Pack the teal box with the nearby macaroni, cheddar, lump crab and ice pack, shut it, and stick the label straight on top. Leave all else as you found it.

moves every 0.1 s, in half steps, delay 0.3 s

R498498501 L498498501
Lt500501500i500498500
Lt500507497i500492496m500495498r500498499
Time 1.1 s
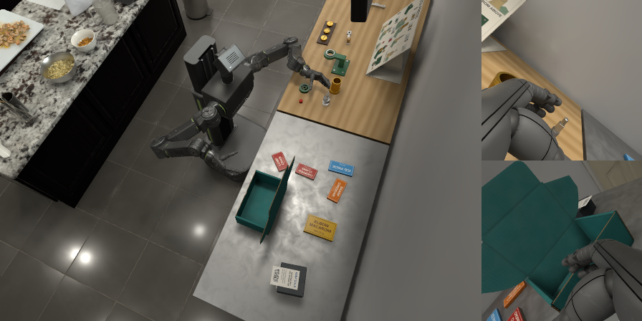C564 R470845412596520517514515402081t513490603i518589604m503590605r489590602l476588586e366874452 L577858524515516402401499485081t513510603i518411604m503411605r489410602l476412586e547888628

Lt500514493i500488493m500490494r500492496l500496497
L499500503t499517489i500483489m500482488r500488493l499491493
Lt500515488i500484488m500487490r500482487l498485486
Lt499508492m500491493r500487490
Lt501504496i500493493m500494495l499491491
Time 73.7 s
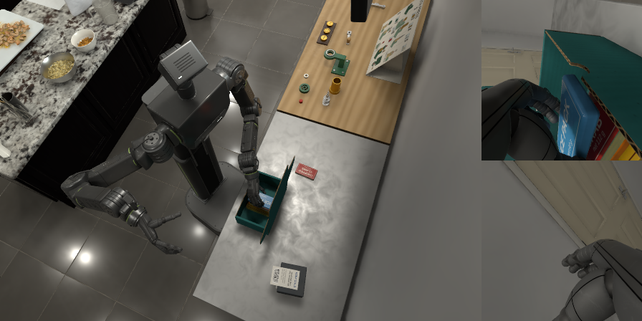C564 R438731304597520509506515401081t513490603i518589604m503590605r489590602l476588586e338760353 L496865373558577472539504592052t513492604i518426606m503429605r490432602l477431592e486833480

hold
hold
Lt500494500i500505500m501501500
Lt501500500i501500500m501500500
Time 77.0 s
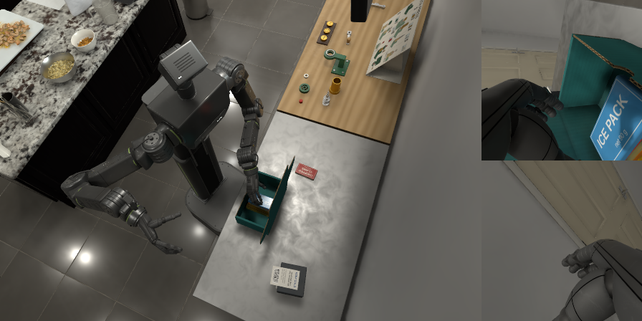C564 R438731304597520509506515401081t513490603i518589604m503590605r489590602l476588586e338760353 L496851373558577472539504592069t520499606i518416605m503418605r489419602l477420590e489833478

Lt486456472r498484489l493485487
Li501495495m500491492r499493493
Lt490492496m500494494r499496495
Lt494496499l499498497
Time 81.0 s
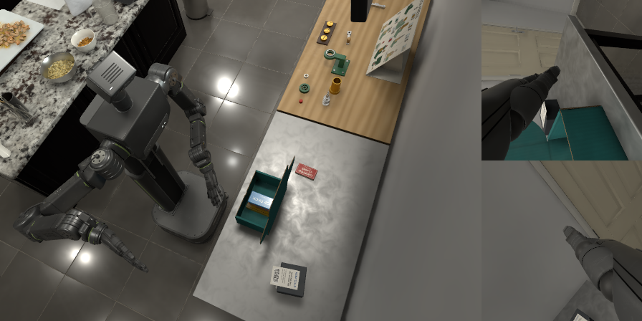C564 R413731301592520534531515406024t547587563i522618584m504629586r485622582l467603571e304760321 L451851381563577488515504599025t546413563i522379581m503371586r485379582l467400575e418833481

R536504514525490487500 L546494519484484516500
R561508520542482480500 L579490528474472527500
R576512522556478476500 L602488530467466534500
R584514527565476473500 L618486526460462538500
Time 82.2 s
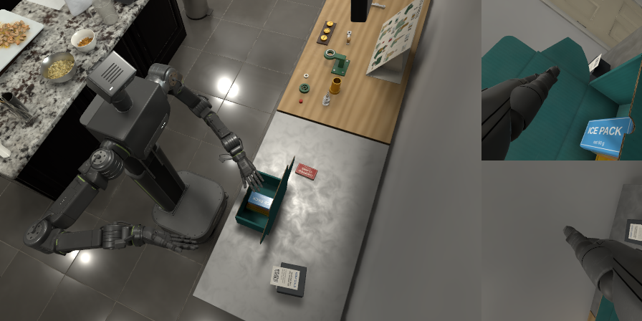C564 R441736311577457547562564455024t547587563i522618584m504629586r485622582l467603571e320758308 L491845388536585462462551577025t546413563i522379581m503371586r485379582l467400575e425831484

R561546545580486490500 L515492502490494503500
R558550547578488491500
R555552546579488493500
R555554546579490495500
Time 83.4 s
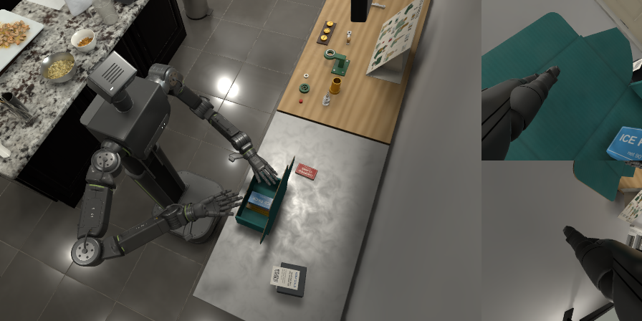C564 R469760329568432473568547556024t547587563i522618584m504629586r485622582l467603571e354767298 L500843389535581453452559565025t546413563i522379581m503371586r485379582l467400575e426830482

R546558542581494503500
R544556543581494503500e569552526
R543554542582496505500
R541552541580496506500
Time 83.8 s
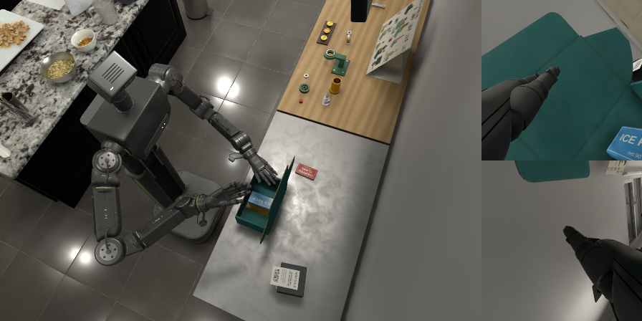C564 R477771336571452448566517574024t547587563i522618584m504629586r485622582l467603571e368777300 L500843389535581453452559565025t546413563i522379581m503371586r485379582l467400575e426831482

R540552537581498508500
R538550536580498509500
R538548536581498510500
R537544534579498511500
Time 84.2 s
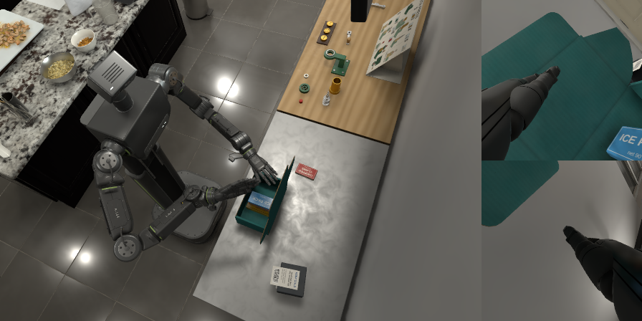C564 R486782343573487433564479574024t547587563i522618584m504629586r485622582l467603571e381788307 L500843389535581453452559565025t546413563i522379581m503371586r485379582l467400575e426830482

R535542532580498513500e539528530
R532538530580500513500e535522528
R529536529579500516500
R528536528578502519500
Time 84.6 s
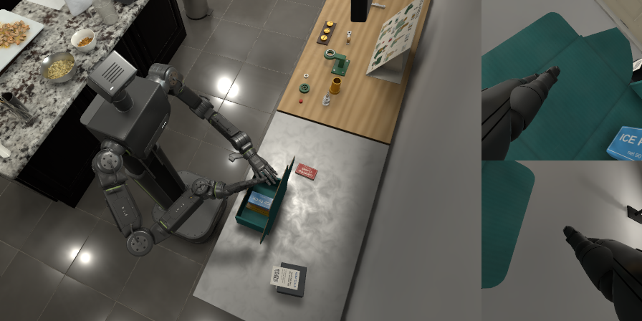C564 R492791348573524436566453559024t547587563i522618584m504629586r485622582l467603571e387795313 L500843389535581453452559565025t546413563i522379581m503371586r485379582l467400575e426830482

R527534526578502521500
R527532526577502524500
R527532526576502527500
R524530525573502529500
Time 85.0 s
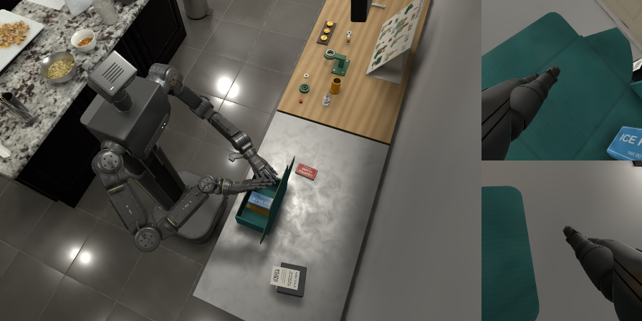C564 R497799353568557454573440533024t547587563i522618584m504629586r485622582l467603571e392798318 L500843389535581453452559565025t546413563i522379581m503371586r485379582l467400575e426830482

R522526522566504528500
R517520518554504524500e525492511
R513516513540502520500
R505508509523502512500
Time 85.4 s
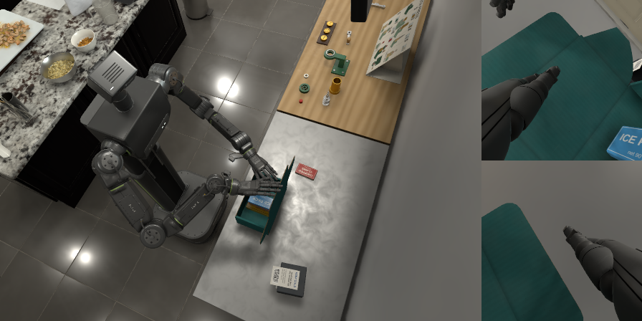C564 R501805358555581483583445507024t547587563i522618584m504629586r485622582l467603571e397799321 L500843389535581453452559565025t546413563i522379581m503371586r485379582l467400575e426830482

hold
hold
hold
hold
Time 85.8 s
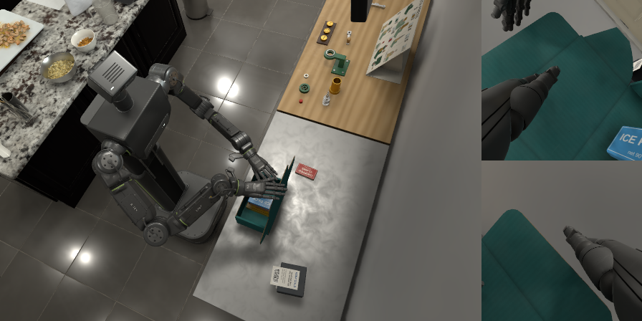C564 R503808360547588498588453496024t547587563i522618584m504629586r485622582l467603571e399797322 L500843389535581452452559565025t546413563i522379581m503371586r485379582l467400575e426830482

R498500501
L497498499
R497500502
hold
L497498499
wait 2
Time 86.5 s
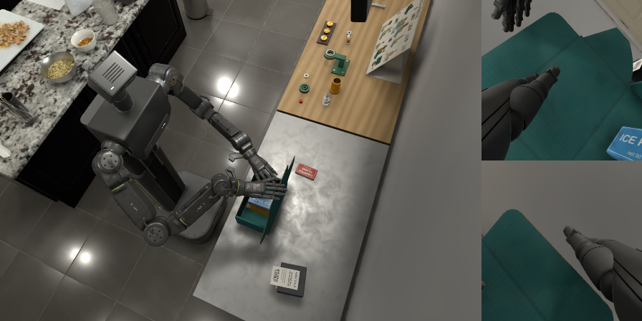C564 R503808361547588498588453496024t547587563i522618584m504629586r485622582l467603571e399798322 L500843389535581453452559565025t546413563i522379581m503371586r485379582l467400575e426830482

hold
R502512499502498503500 L508498486
R505524497503498505500 L518498471
R505532497504498507500 L522498463
R502528499 L520498467
R485520506 L512498481
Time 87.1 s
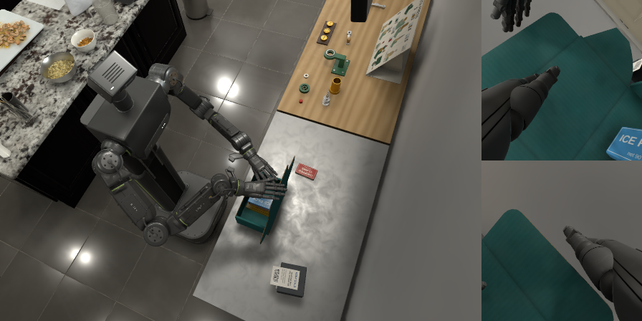C564 R503808361547588498588453496024t547587563i522618584m504629586r485622582l467603571e399798322 L500843388535581452452559565025t546413563i522379581m503371586r485379582l467400575e426830481

R467514515
R453512523498500497500
R449516523496500493500 L497498502
R452524521494500485500i501501498
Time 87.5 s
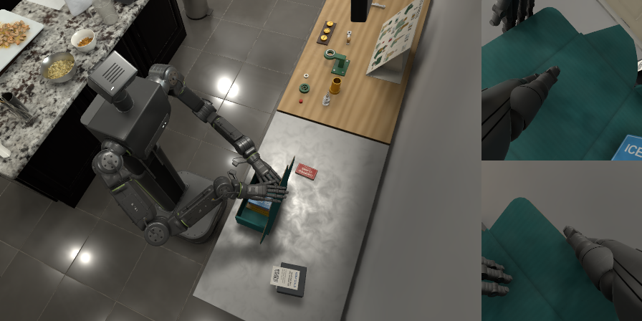C564 R503814360544590500590456496024t547587563i522618584m504629586r485622582l467603571e398800323 L504843382535581453452559565025t546413563i522379581m503371586r485379582l467400575e430830476

R457532518489500478500i502501498
R465540516486500473500i502500499r500498502 L500500500
R470544513486500473500i502499500
R477550512487500475500i502497502r500498501e453546523 L498500501
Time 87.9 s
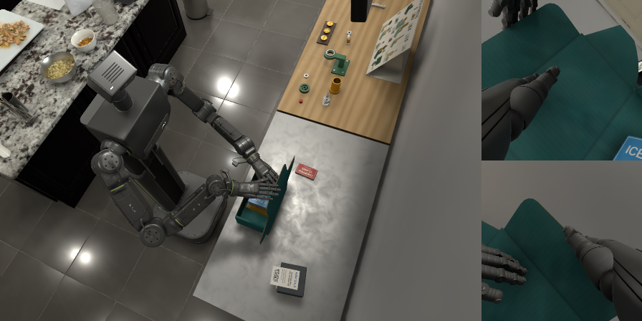C564 R496815363548588498588452497025t547587563i521621581m504629586r485622582l467603571e393803322 L503843383535580452452559564025t546413563i522379581m503371586r486380583l467400575e430830476

R480552509488500477500i502497502r500500499l500499502e455544527 L497500502r498499499
R483556507493500483500i501497502l500498502e463538524 L488502512r497498499
R488558507495500491500i501496502l500497503e470532525 L479506527r499499499
R491558505 L465510551
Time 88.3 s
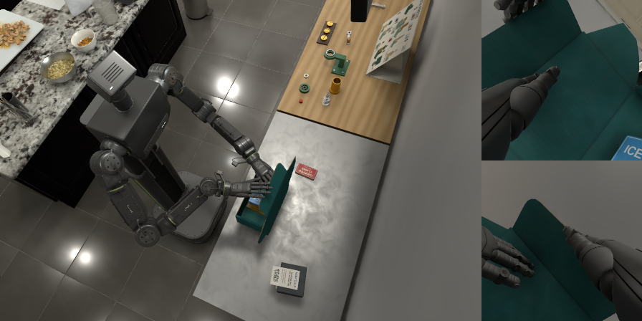C564 R490821366563577492577437501026t547587563i522623579m504629585r485621582l467605570e383813326 L503843383536580452452560564025t546413563i522379581m503371586r486379583l467400575e430830476

R495556503i501498500 L453514574501500502500r501500500
R498556501i500498499l500498503 L452516607501506506500
R502552499i500499501l499499502 L457516632503512512500
R510550497500500504500l499498503 L470514638504518523500
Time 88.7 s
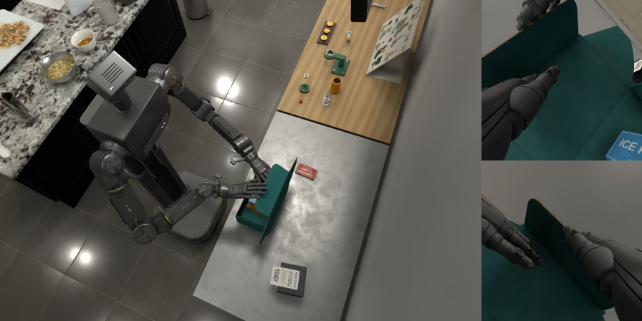C564 R489828367568572490573431503026t547587563i523622579m504629585r485622581l467604570e379817329 L500843386535581453452559565025t546413563i522379581m503371586r484378582l467400575e427830479

R513544495501500506500i499499503 L484512626502518534500e556402650
R508524493505498509500l500498502 L500504591490506550500e552416604
R494496490507494508500i499498503l501498503 L510498557474490566500e531448556
R465448484511484507500l501498502 L516492530454470583500e501486518
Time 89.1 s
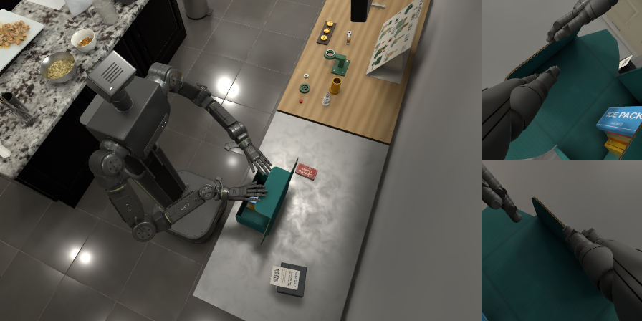C564 R489837366568572489573432503025t547587563i524621578m504629586r485622581l466604571e377820332 L492846405529583452452556568025t546413563i522379581m503371586r485378582l467400575e424825501

R441406475514476508500i499498502l500499501 L516488516441456593500e476514498
R433390461523472507500i499498503 L522486513436452589500
R439400448536476509500i500499502l500499501 L533482513437454579500
R462426427563486512500i500500501l500499500 L563478512439458566500
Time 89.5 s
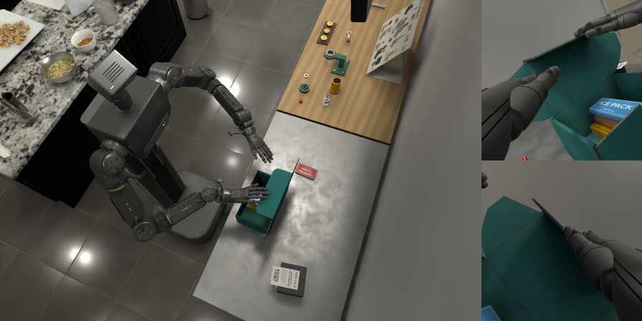C564 R489838366565575493576435503025t547587563i523620580m504629586r485622581l467603572e376818329 L492846417502581441434545560025t546413563i522379581m503371586r485378582l467400575e430815515

R486446406589498517500i500501500l500500499 L595474507441460558500
R509466390609508519500i500502499l500502498 L616474492448466549500
R520480381617516517500l500501499 L625474475455474541500
R525504381613524507500l500501500 L625478452461482532500
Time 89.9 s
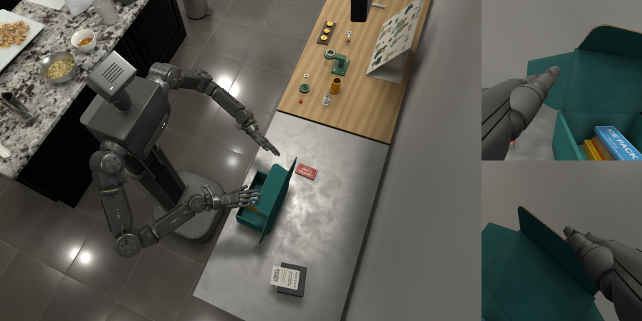C564 R479821357559578521580440499024t547587563i522619583m504629586r485622581l467601573e368799310 L499842419489546412404519522025t546413563i522379581m503371586r485378582l467400575e426820509

R526528387607532497500 L623478434466488525500
R532554397597536491500 L622480416472496519500
R540570411590536491500l500500499 L614482407476500514500
R557572431577526496500l500499500 L579486425483502507500
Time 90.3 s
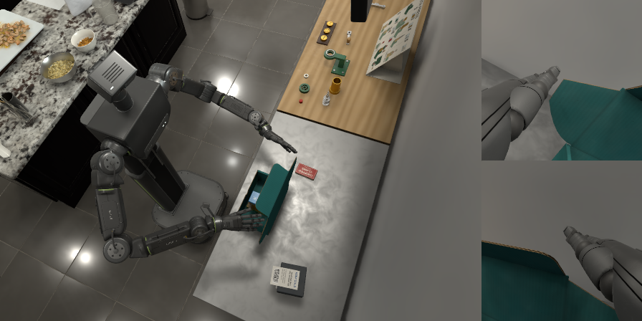C564 R482818341555560558584459463025t547587563i522621582m504629586r485622581l466603572e367792306 L518838416495521402400501506025t546413563i522379581m503371586r485378582l467400575e432824497

R572568453567514500500 L541492455
R586556472555504502500l500499500
R588542487543498502500l500502497
R566524498525496504500
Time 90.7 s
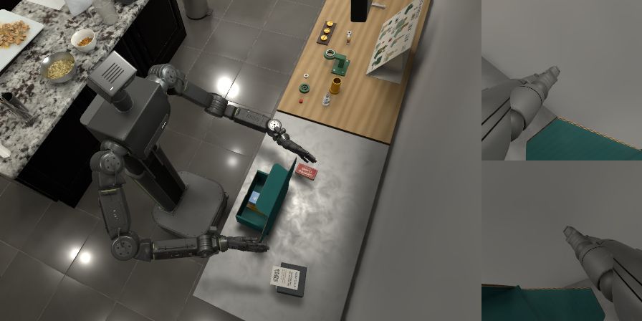C564 R491828324569520570572490431025t547587563i522621582m504629586r485622581l467602574e376799311 L538835401494504400400492505025t546413563i522379581m503371586r485378582l467400575e449819471

R537510504511498503500
hold
hold
hold
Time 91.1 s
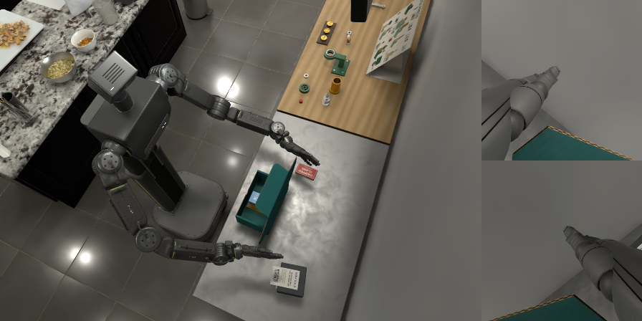C564 R503834321569504573572506431025t547587563i522621582m504629586r485622581l467601574e392797317 L539834400495504400400492505025t546413563i522379581m503371586r485378582l467400575e449819471

hold
hold
hold
R499498505
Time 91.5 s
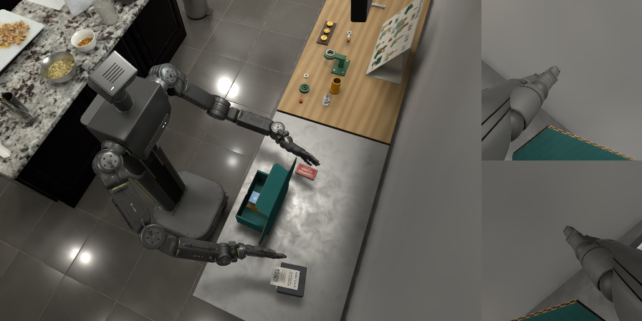C564 R505835321568504573572508431025t547587563i522621582m504629586r485622581l467601574e394797318 L539834400495504400400492505025t546413563i522379581m503371586r485378582l467400575e449819471

hold
hold
R498496504
hold
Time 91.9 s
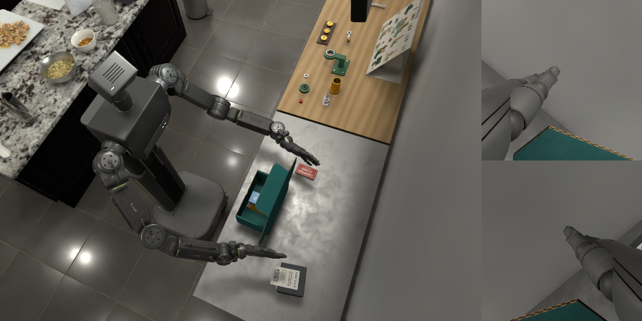C564 R505835322568504573572508431025t547587563i522621582m504629586r485622581l467601574e394797318 L539835400495504400400492505025t546413563i522379581m503371586r485378582l467400575e449819471

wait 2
R502498515500502500500 L495498484500504500500
R506498529500504500500 L492498467500506500500
R507498535 L488498460
R504498535500504500500 L486496464500504500500
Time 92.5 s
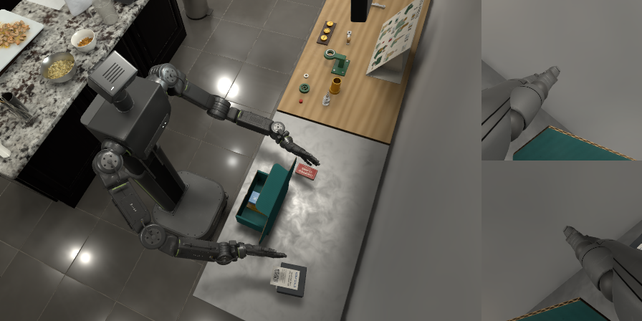C564 R505834322569504573572508431025t547587563i522621582m504629586r485622581l467601574e394797318 L539835400494504400400492505025t546413563i522379581m503371586r485378582l467400575e449818470

R497498530 L481498479
R491498528 L477496488
R484498533 L467500496t500500499
R481500535 L461500497
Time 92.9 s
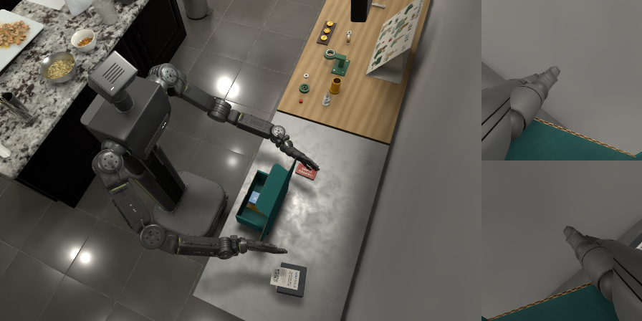C564 R506834327570504571571508430025t547587563i522621582m504629586r485622581l467601574e392800319 L537834394491504400401492508025t546413563i522379581m503371586r485378582l467400575e450818467

R474502539 L454502501
R470502539 L451502504e466524537
R465504544501504497500 L446502504498496501500t499499500l500499499
R467502550501508497500t499500500 L442502500498492501500
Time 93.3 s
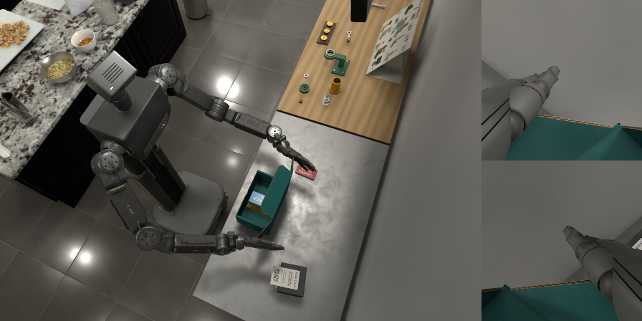C564 R503834330570505571571508430025t547587562i522621582m504629586r485622581l467601574e389801318 L533834394491505401401492509025t547413562i522379581m503371586r485378582l467400575e447820469

R471502557501512497500 L439502492498486501500t499499500l500500499
R477500560502516499500 L440502485497484499500
R488500558502518499500t499500500 L444500473497482499500t500500501
R497500553502518499500t499501500 L451498464497484499500t500501501l499497497e464518494
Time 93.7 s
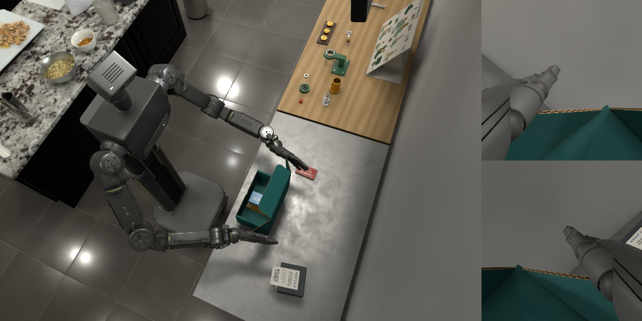C564 R497834337572505569569508428025t547587562i522621582m504629586r485622581l467602574e381808320 L525834395494505400400492506025t547413562i522379581m503371586r485378582l467399575e441824477

R509502550502514499500l500499501 L460498456497488499500t501501501e458522464
R518500550500510500500l499501498 L464492447t499500500
R526488547504510507500t501500500 L470478441500494507500t498499500l500498498
R527474542508512514500e537530629 L480468447504490514500l500498498
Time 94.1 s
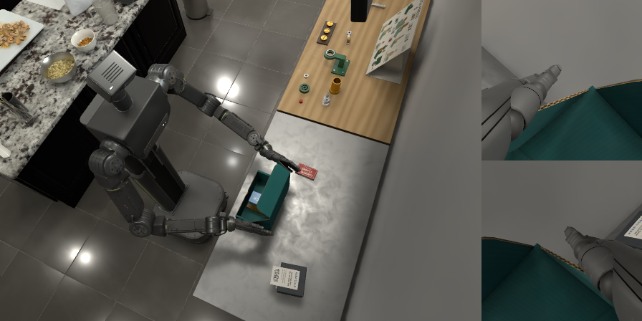C564 R496834347578504562562508422025t546588562i522621582m504629586r485622581l467601574e373827342 L516835390504505400400493495026t549414563i522379581m503371586r485378582l467399574e434828479

R522466533509514515500e538520624 L488466463507484517500t498499500l500498498e427514385
R511468526507516512500t501500500l500502497e528512598 L489472481506484515500l499498498e447506418
R490484527499512494500e498508552 L477486497498488497500t499500500i500499499e472506489
R472504528490506476500i500498502l502500499e470508508 L465504507487494478500t501500500l500501501
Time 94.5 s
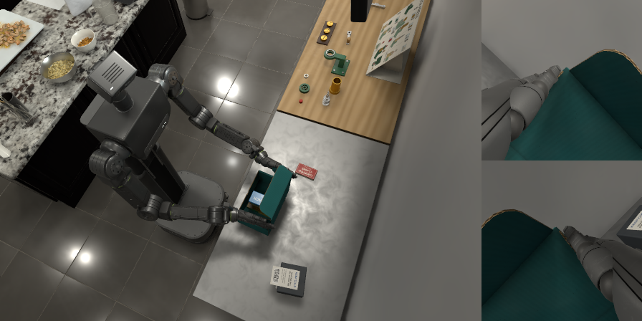C564 R500832353581506558557512419025t547587562i522621582m504629586r485622581l466602573e376831356 L513831382507506400401488492025t547413563i522379581m503371586r485378582l467396571e426831467

R463520529483500464500i500498502 L457520514481500465500
R461528528482500457500i500498501l503498502 L455528518479500461500t501500500l501502502
R464532526482500457500i500500499l502499500 L457536518479500461500
R465536523483500459500t499500500l502497502 L462540518479500461500m501500500l501502502
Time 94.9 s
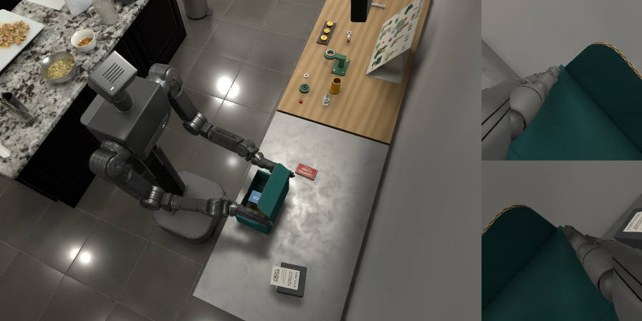C564 R498830356585504553552509415025t548587562i522621582m504629586r485622581l466604571e377833367 L510830381514504401401492485026t546413563i522377579m503371586r485377581l466395569e419833461

R467536519483498459500i499500500l501499500 L465542519479502461500t501500500i501502501r500502502
R466536518482492462500i500501500l501497502 L465540519482508462500l501502502
R465534511475478470500i500499501l500499500e514482438 L469536523490524464500r500502502l500502501
R463532504470460481500i500499501l499497501 L475534529503540466500i500502502r500502502l499502500
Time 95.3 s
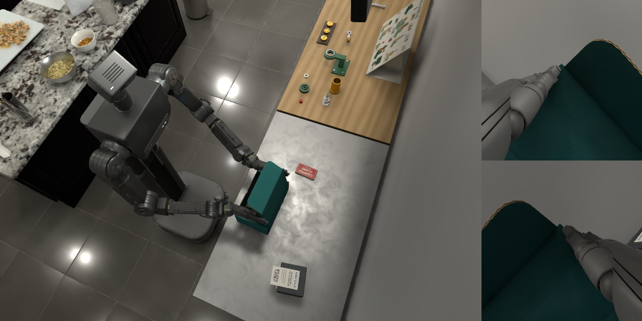C564 R492836359585489552551485415025t547587562i522620581m504629586r485622581l467604571e371833360 L504836384515489402403515483026t547413563i523378580m504371585r485377581l467396571e429830479

R463530492463446492500i500499500l498500498 L485532537517552466500t499499500i499505505l498501500
R463528485461440500500t501500500i500499502r500501500l498499499 L489530541526560469500l498501499
R465526481459440506500i500499502l498501497 L494526541531560470500i499506507m499501501l498502500
R469524479458444508500t499500501i500497505r500499502l498501497 L496524537532558472500t499500500i499505507r499503503l499503501
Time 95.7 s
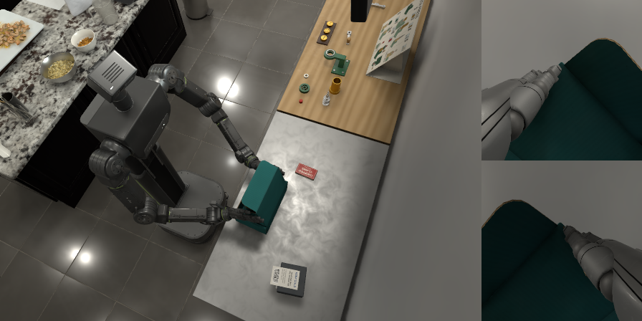C564 R486841360573487567560465428026t547587562i522622579m504630585r485622581l468604570e373829347 L499841389496487401406535499027t548413563i523377578m504370585r486377580l468396570e440824483

R473520479460448507500t497500501i500495506r500499501l500501500 L499522533531552474500t499500500i498506508m499502502l500501502
R477516481465454507500i499493508m499497503r500498502l501499504 L498518529529546478500i498508510r499503504l501499501
R484510489475466505500t499500500m499497503r500498502 L497512518520532486500i498509511m499502503r499503504
Ri498493508m499498502r499499501 L496506509512520493500i499510512m499502503l501500501
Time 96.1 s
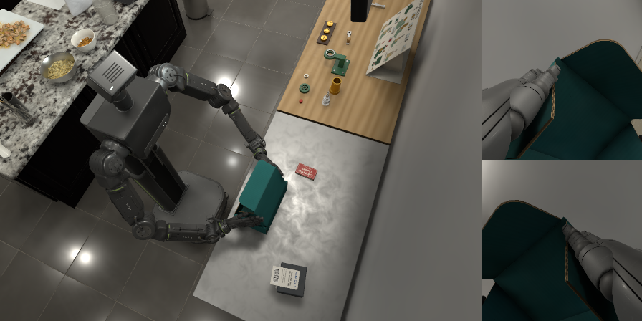C564 R481845357553503585576454454029t548587562i523625575m505631583r485624580l466605567e376822334 L498845395469504405416547529028t547413562i524375575m504369583r486377580l466399571e450816486

Ri498493508m500501500l500499501 Lr499504504l500499500
Ri498492507r499501499 Li499509511m500503504
Ri498496503r499502497 Li499508509
R500502512i498497502m500500499r500503496l500499500 Li499508509r500502503l500500499
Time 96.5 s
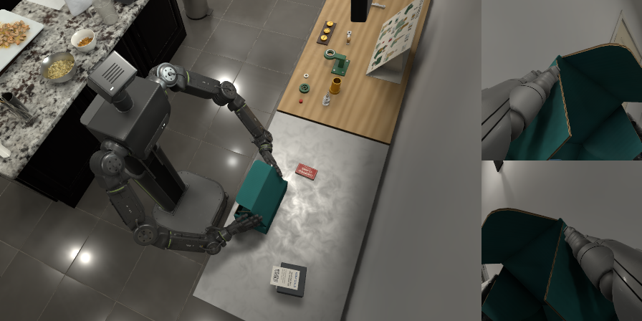C564 R478847354540515591582450472025t546587562i523621581m504628587r486620584l467604571e380815327 L498847398456516412426549546027t546413562i523377578m503370584r485378582l467397572e456810485

Ri498497501m500501498r500502498l500499500 Li499509509m500503503r500501502
R491488505495502515500r500503497
R474464492489514532500m500501499l499503496 Li500508508l500499499
R456438480484526547500i500499500m500501499r500502497 Li500507507r501502502
